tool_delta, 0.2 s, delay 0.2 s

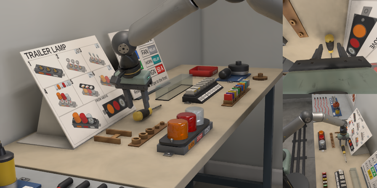R -23 372 1429, 15 94 31, -90 0 44, 48. Camera 425, -1 23 97, 100 4 0

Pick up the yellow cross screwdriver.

R500500535
